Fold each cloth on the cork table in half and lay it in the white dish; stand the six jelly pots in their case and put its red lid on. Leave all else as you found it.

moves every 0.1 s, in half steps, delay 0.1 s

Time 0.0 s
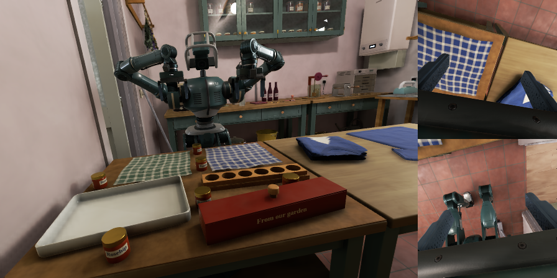C515 R456515492500600500402500482110e388472520 L548519479500600500598500518110e595475536

hold
R500502496500502500500 L498502498500496500500
R501504492500506500460 L492504497500492500460
R500510482500514500460 L485508493500482502460
R501516470500522500460 L477512490502472502460
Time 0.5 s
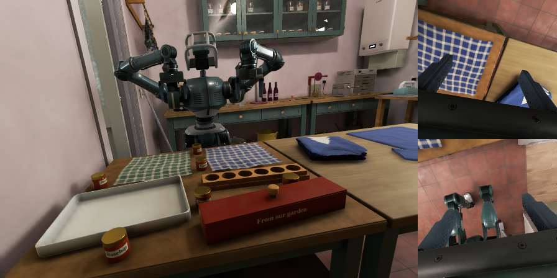C515 R456515491500600500401500485097e389472520 L547519478500600500598500522097e595475536

R502520462500526500460 L473516485502466502460
R502522458500528500463 L469518485502464502463
R500520458500528500500 L469518485502462504500
R500520458500528500500 L469518485502460504500
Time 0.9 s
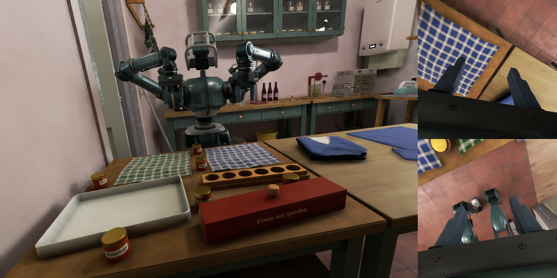C515 R456519483500600501400499504061e390473517 L541522475498600501589501545061e591475533

R502520458498530500500 L469518485502460502500
R502522458498530500500e515498489 L467518485500462502500
R502522460500528500500 L469518485500462502500
R500520460500528500500 L469518485502462504500e475496488
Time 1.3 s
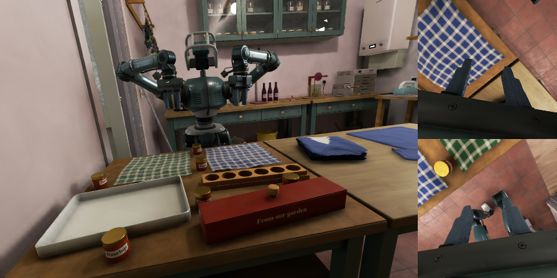C515 R456524475500600501403499525046e393474514 L534526472496600500573503569046e586476529

R502522458498528500500 L469518483502462504500
R500522458498530500500 L467516483502462502500
R502520458500530500500 L469518485502462502500
R502520458500528500500 L469518485500462504500
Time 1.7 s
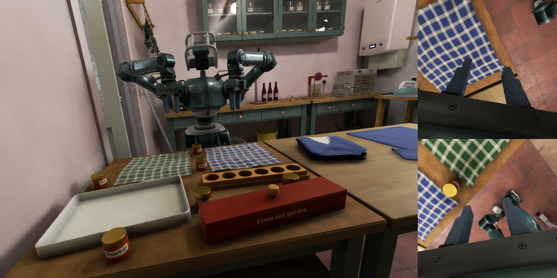C515 R456528466500600500411499545046e397475511 L528530469494600501551503586046e581475526

R502522458500528500500 L469518485500460504500
R502522460498528500500 L469516483502460502500
R500520458498530500500 L469518483502462502500
R502520458500530500500e526502484 L467518485502462502500
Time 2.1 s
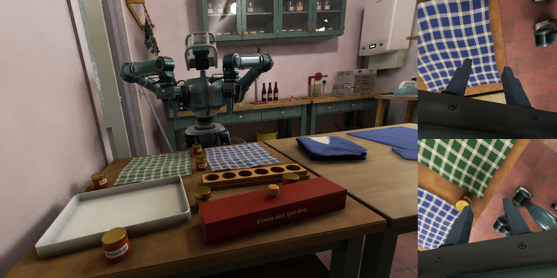C515 R457532457500600500422500563046e401477507 L522534466492600499524503597046e576476524

R502522460500528500500 L469518485502462504500
R502522460500528500500 L469516483500462504500
R500522460498528500500 L469518483500462502500
R502520458498530500500 L469518485502462502500
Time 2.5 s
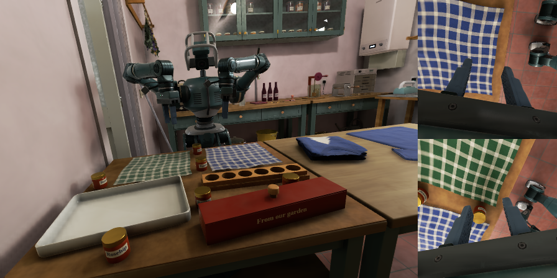C515 R457537448500600501437499578046e407478504 L515537462490599497496502600046e570478521

R502520458500528500500 L469518485502462502500
R502520460500528500500 L471516483502462502500
R501518466500524500500 L475514486500468502500
R500514476498518500500 L481510490500476502500
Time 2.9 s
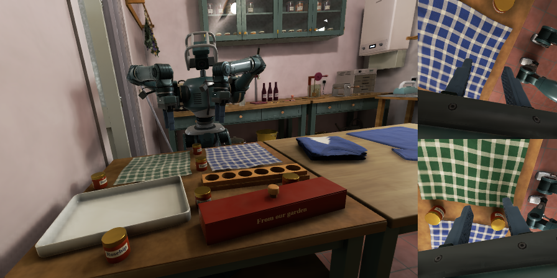C515 R457541440499600501455499589046e413481500 L509541459489599496469501595046e564479519

R501506486498510500500 L488506495500486502500
hold
hold
hold
R500500500 B504500495
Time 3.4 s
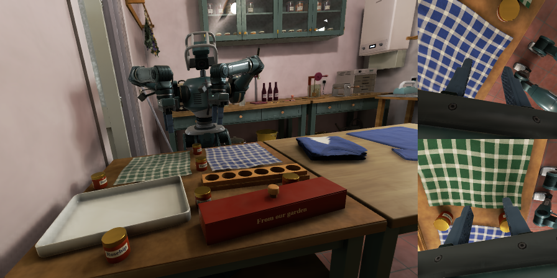C515 R457542437499600500461500592046e415483498 L507542458489599495461500592046e562480518

B515500481
B529499462
B541498446
B547497438
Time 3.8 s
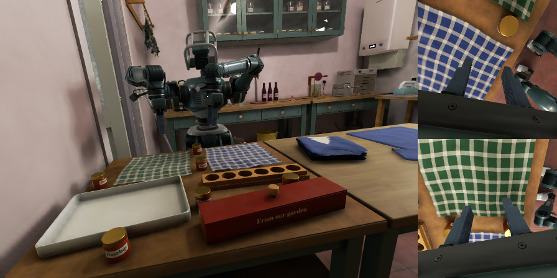C515 R447542433499600500467500595046e411482497 L498542450488599495468501595046e559480509

B548497437
B543498442
B534498454
R502498502 B521499472
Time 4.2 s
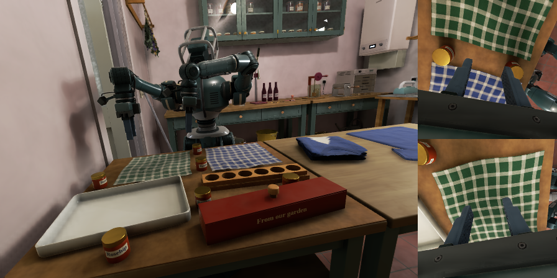C515 R422543423500600500484500599046e397483493 L475542431488599498485500599046e545480478

hold
hold
hold
hold
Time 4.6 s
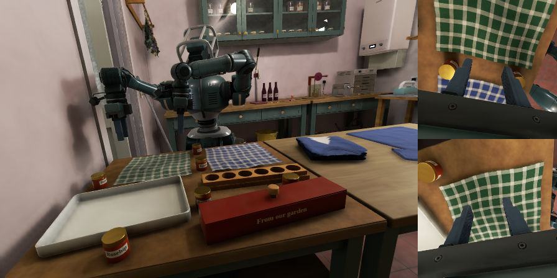C515 R418542422500600500487500599046e394483492 L471542429488599498488500599046e540480470

hold
hold
hold
R500508500e500508500 L500508500e500508500
R500522500e500522500 L500522500e500522500
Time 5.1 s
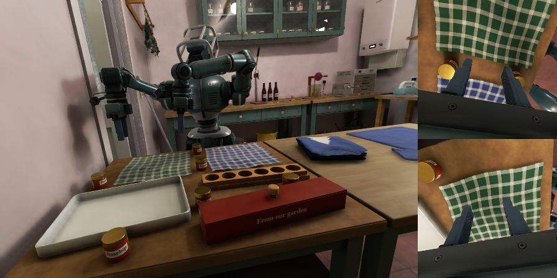C515 R417542422500600500487500599046e394483493 L471542429488599498488500599046e540480471

R500540500e500538500 L500540500e500538500
R500552500e498546500 L500552500e500548498
R500554500e498548500 L500554500e500548498
R500548500e498544500 L500548500e500544500
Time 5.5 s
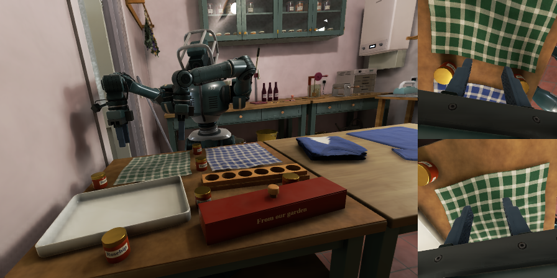C515 R417550422500600500487500599046e394489492 L471550429488599498488500599046e540487471

R500540500e500542500 L500540500e500542500
R500528500e502536502 L500528500e500536502
Re502520502 L500512500e500520502
R500502500
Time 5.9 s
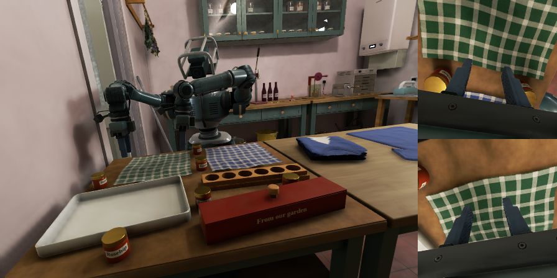C515 R417559422500600500487500599046e393498492 L471558429488599498488500599046e540496471

hold
hold
hold
R500506502 L500508500
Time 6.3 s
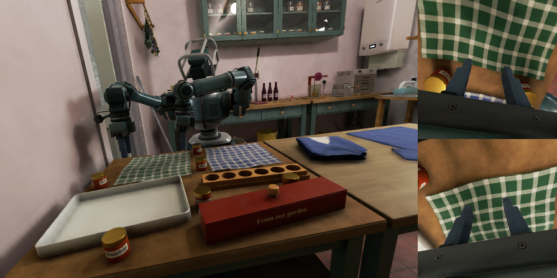C515 R417559422500600500487500599046e394499493 L471558429488599498488500599046e540496471

R498516502 L500518500
R496532504 L500534502
R495544506 L502544502
R493550505500502500500 L502552502
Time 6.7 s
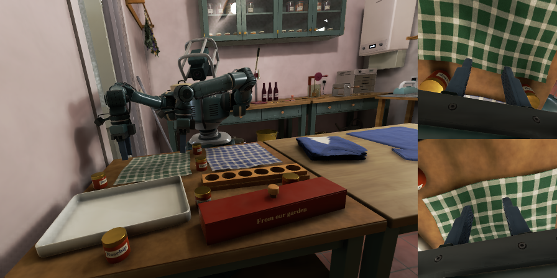C515 R417562423500600500487500599046e393500493 L471562429488599498488500599046e540498470

R495550506 L500552500
R496542504 L500544500
R498532502 L500532502
R498520500 L500520500
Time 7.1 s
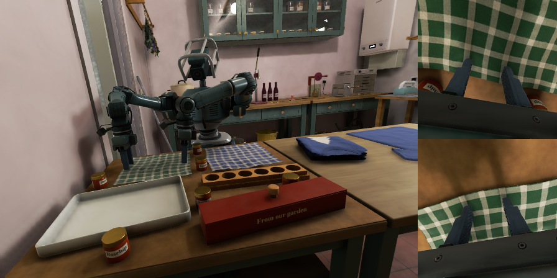C515 R416572424500600500488500599046e391504492 L471572429488599498488500599046e540502468

R500512500500500500460 L500514500500500500490
R500514500502500500490 L500516500500500500490
R500514498502500500490 L500516498500500500490
R500514498500500500490 L502516496502500498490
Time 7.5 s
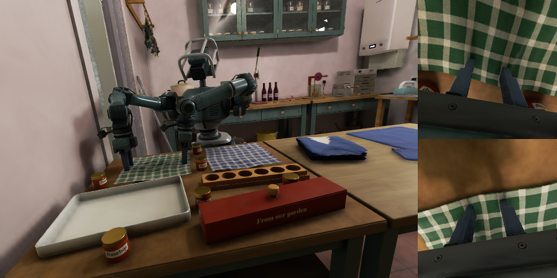C515 R416574424499600500488500599036e391505492 L471573430487599498488501599037e541503468

R500512498500500500490 L502514496502500498490
R500510498500500500490 L500512500500500498490
R500510498500500500490 L500512500500500500490
R500508498500500498491 L500512500500502500490
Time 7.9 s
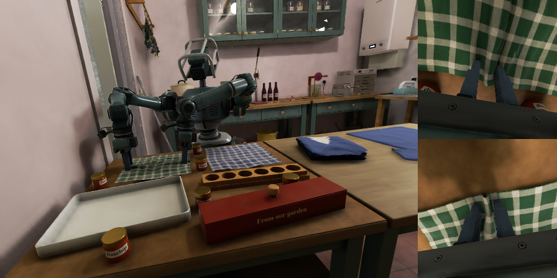C515 R416574424499600500488500599018e391505492 L471573429487599498488501599019e540503468

R500508498502500498492 L500512500502502500491
L500512500502500498495
R498508498500500500495
L500512498500500500500
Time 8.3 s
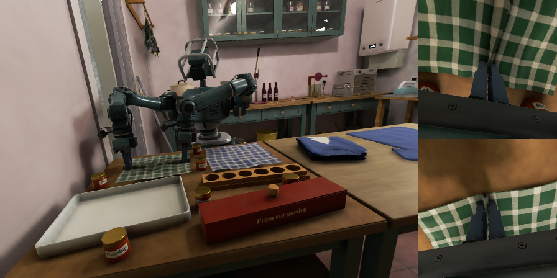C515 R416574424499600501488499599005e391505492 L471573429487599498488500599003e540503468

hold
L500510498
R498500498498500502500 L500502498498500500500
R498488498494500501500 L500492498494500499500
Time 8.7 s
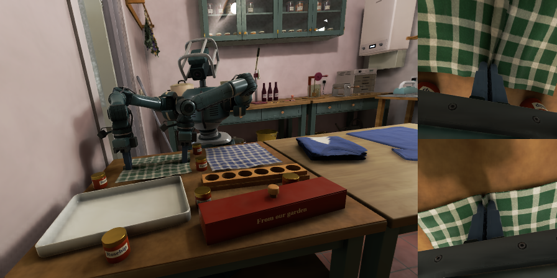C515 R416574424499600500488499599002e391505492 L471573429487599498488501599003e541503468

R498464498488500503500 L502468498488500499500
R500436500483500506500 L502440500482498498500
R500414500477500510500e487446535 L502416500474498498500e509430529
R498404500471500511500e486442543 L502404500468498497500e509422537
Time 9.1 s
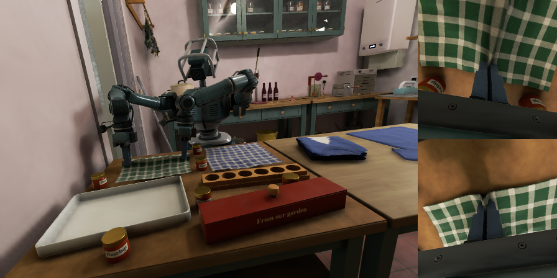C515 R416567424497600493488507599002e389501495 L471567429488599490488508599002e542498470

R496396500467500511500e483444549 L502394500466498497500e508422543
R496394498467500513500 L502394498464498497500
R495402484467500513500 L501404484464498497500
R495420465469500511500 L501422468466496497500
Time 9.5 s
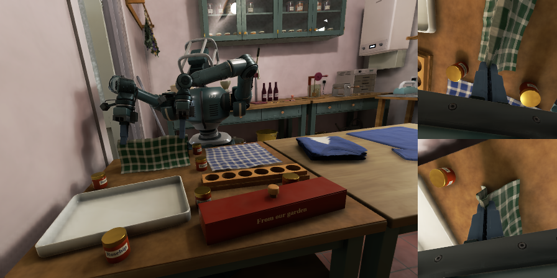C515 R416546424489595471487528595002e386489504 L471546429490594466487532594002e544482479

R494448433471500511500 L500450438470496499500
R493472407473498512500 L498472411472496499500
R494488391475498512500 L498488395472496497500
R492494387475498512500e551516450 L496494391470496497500
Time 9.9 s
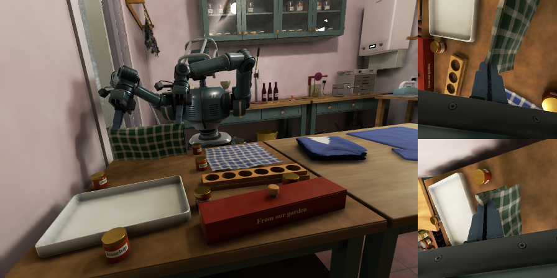C515 R415533411482586451483546587002e389487503 L470533418491584446485553584002e541478482

R491496385475498512500e557522447 L496498391470496499500
R491500385473498512500 L496500389472496501500
R490504389475498512500 L494500391472496499500
R490504395477498512500 L493502397472496499500
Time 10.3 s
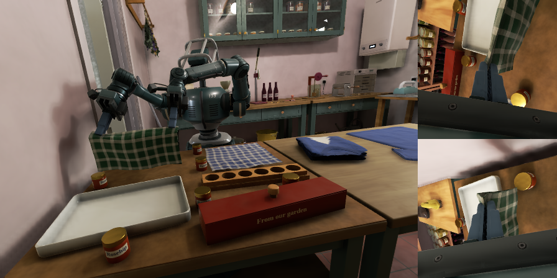C515 R414532388477574437478559578002e401491493 L469532395493571430483568571002e533485478

R492502415481500510500 L495502419478496500500e464556481
R493502441485500507500 L501504444486496499500e475550484
R495502469 L503502470492498499500
hold
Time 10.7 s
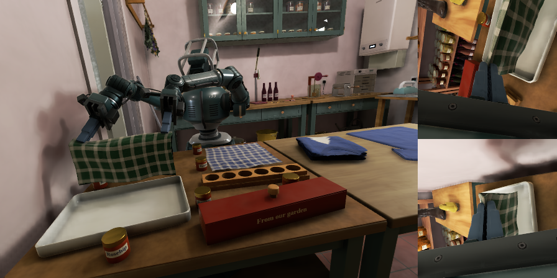C515 R412532371473564428473567569002e412500483 L468532379495560420482578559002e525496474

hold
hold
hold
hold
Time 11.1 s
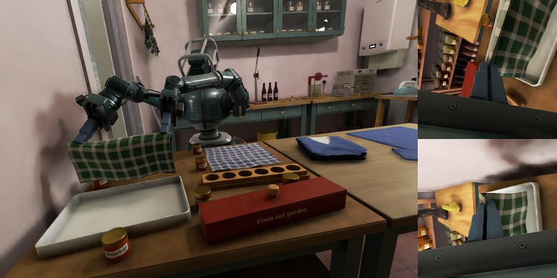C515 R412532369473563427472568568002e413501483 L467532377495558419482579558002e525497474

hold
hold
B505498503
B517492510
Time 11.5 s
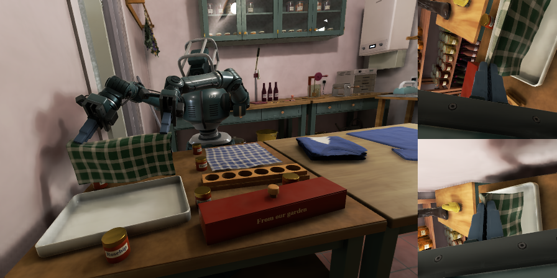C515 R412532369473563427472568568002e413501483 L467532377495558419482579558002e525497474

B533486518
B544482524
B548481526
B544482524
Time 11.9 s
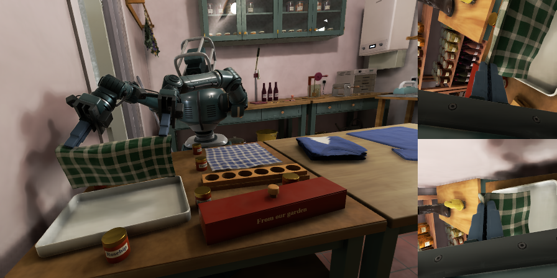C515 R415532355477563426469568567002e411501468 L470532365498558419479579557002e523497464

B534486518
B519492510
hold
hold
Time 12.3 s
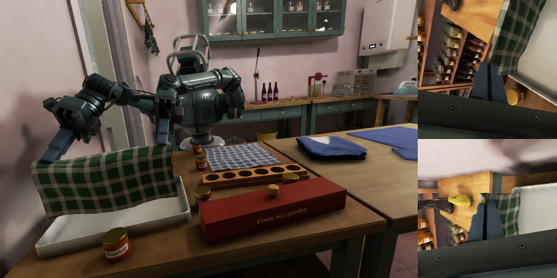C515 R419532336481563425466568565002e409501450 L473532350503558419476579556002e521497452

hold
hold
hold
hold
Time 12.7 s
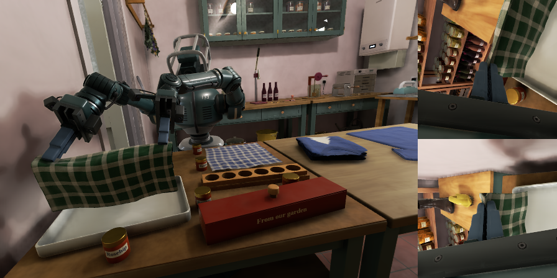C515 R419532337481563425466568565002e409501450 L473532351503558419476579556002e521497452

R500500500500500500500 L500500500500500500500
hold
hold
hold
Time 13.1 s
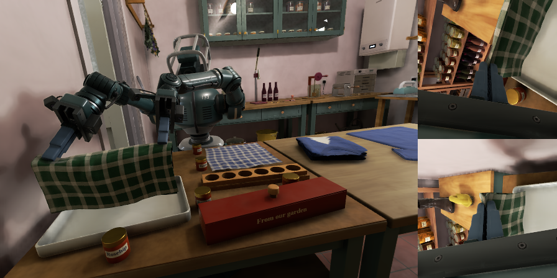C515 R419531337481563424466568565002e409501450 L473531351502558418476580556002e521497452

hold
hold
hold
hold
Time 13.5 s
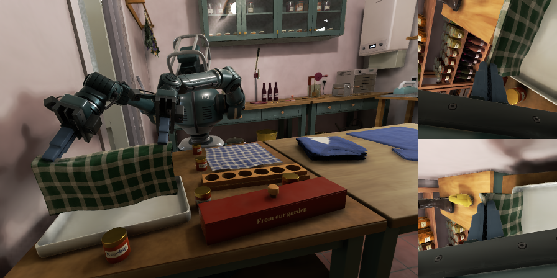C515 R419531337481563425466568565002e409501450 L473532350502558419476579556002e521497452

hold
R498510500 L502510500
R498522498 L502522500
R496542498 L502540500
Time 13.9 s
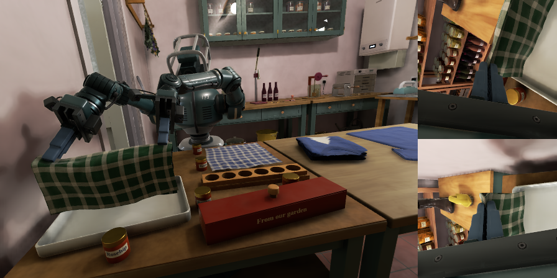C515 R419532337481563425466568565002e409501450 L473532351502558419476579556002e521497452

R494556499 L502554502e511524487
R493562507502502502500 L499562508504498500500
R492562517508504505500 L498560518508500503500
R487556531516504505500 L495554532516502505500
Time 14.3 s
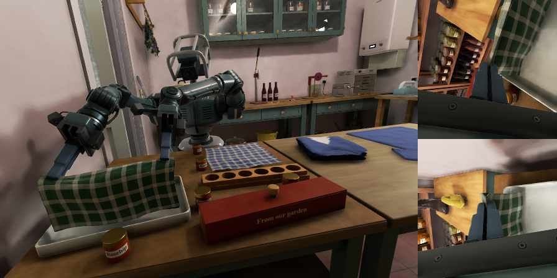C515 R419543337481563425466567566002e406504450 L473543351502559419476579557002e522501450

R484552541526506506500 L492552543521504510500
R482552547531508507500 L489552549527504513500
R483552551533508507500 L489552551531504513500
R483552553533508507500 L489552551531506513500
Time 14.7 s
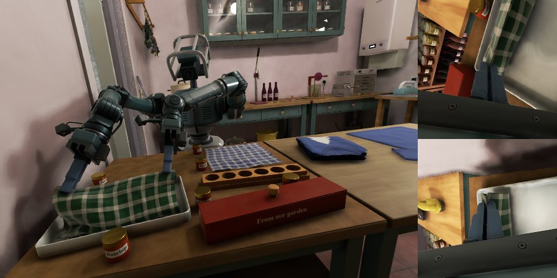C515 R417554345476573437466555576002e404505450 L471554359496569428473569567002e527502449

R481552552535508509500 L487552551531506513500
R483552551535508509500 L489550551531506513500
R483548549533508507500 L489548549531506513500
R488536539526506506500 L492536539523504510500
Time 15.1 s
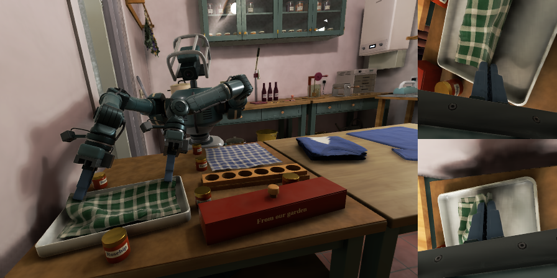C515 R414564356469585457468533589002e405508449 L468564370486582445471550582002e532506448

R489526527518504506516 L495526528518502506516
R493514513510502503500 L499512514
R497506506 L497504506
hold
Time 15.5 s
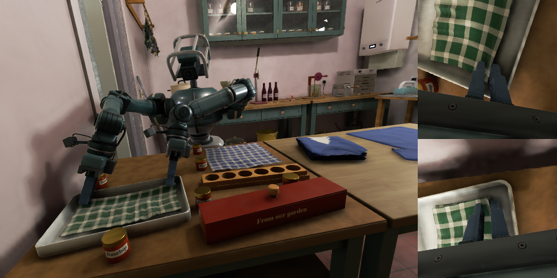C515 R412570362465589470471520593016e406510448 L467570375481588456470538588014e535509447

R502498502 L500500502
R504492502 L502494504
R506482505 L503484506
R511462509 L507462511
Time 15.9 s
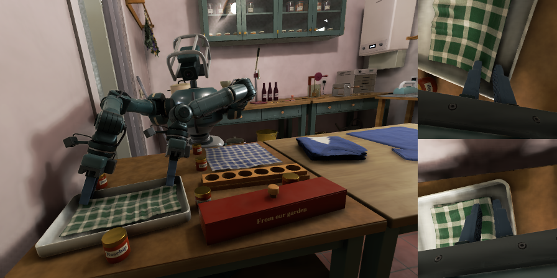C515 R412570362465589470470520593018e406510448 L467570376481588456470537588018e535508447

R517446516502502496500 L514446517502502500500
R533444529503502492500 L531444529504502498500
R552458545505502490528 L550456541504504498528
R571478561507502489500e490460517 L569476553504504496500
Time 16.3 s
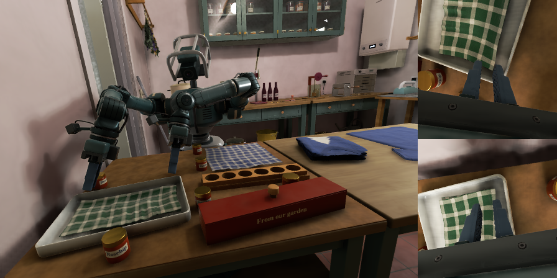C515 R416560366468590471472520594018e405504450 L470560380481588457471536589018e540502449

R584494570507504487500e492464517 L583492562506504497500
R586502574507504487500 L588502568508504497500
R585502576507504485500 L588502568506504497500
R587502576507504485500 L588502568507506495500e588486544
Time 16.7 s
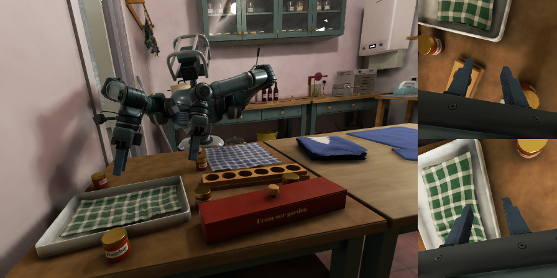C515 R432558379475594476475518595046e403496453 L486557392481590461475534591046e559497454

R587502576507504485500 L590502569507506495500e586490550
R590502575507502487500 L590504567508504497500e585498554
R590502575507502487500 L590504567508504497500e583506558
R588500574507502487500 L590502569509506495500e580510564
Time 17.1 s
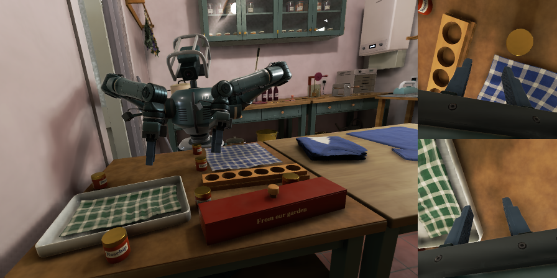C515 R451558395484597481480516597046e404493455 L505557406482592465479531593046e578495464

R587500576507504485500 L588502568507506495500e578516567
R587502576507504485500 L588502568506504497500e576522573
R590502575507504485500 L590504567506504497500e571528579
R590502575505502486500 L590504567509504495500
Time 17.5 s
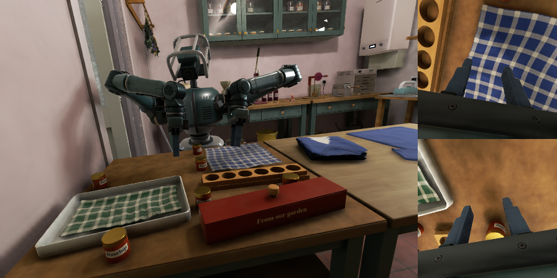C515 R469558411494599486483513598046e409490455 L523557420484594470483527595046e594498479

R588500574505502486500 L588502566509504495500
R586500574507502485500 L586502566506504497500
R580500570507504487500 L583502562506504497500
R563500556505502490500e534492503 L566502548506504497500
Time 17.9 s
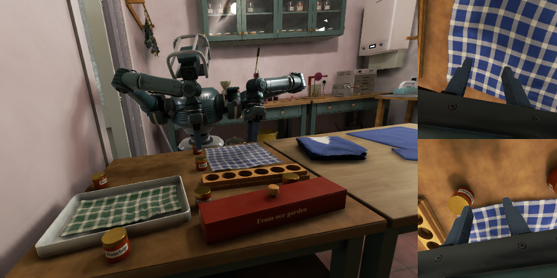C515 R488558426504599490487511599046e416489454 L542558434485596474486524596046e607507496

R545500538503502492500e526492504 L545502532
R522500518 L523502516
R508500505502500498500 L510500505
hold
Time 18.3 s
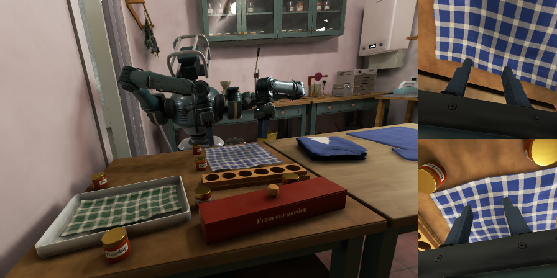C515 R498558435509599492489509599046e422488455 L552558442486596477488521597046e612516507

L500500500500500498500
hold
R498502500
R498508500 L500506500504500500500
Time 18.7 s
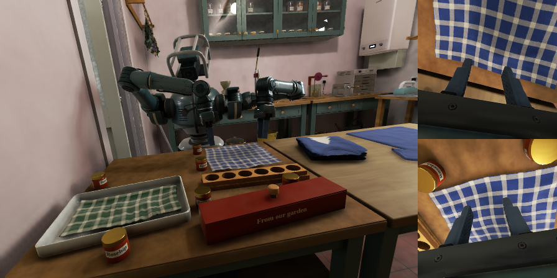C515 R498558435509599492489509599046e422488455 L552558442487596477489521597046e612515507

R500516500502500502500 L502516500508500501500
R500530502506500505500 L502530500514500503500
R498542504507500507500 L502542500520500504500
R498552504509500507500 L500550500522500504500
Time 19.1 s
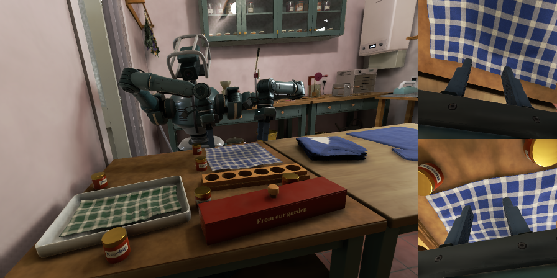C515 R498561435508600494488507599046e423490454 L552561442486597483489516598046e612515506

R498552502508500505500 L500550502520500504500e494492479
R498544502506500505500 L500544502514500503500
R500532502504500502500 L500532500508500501500
R500520500 L500520500
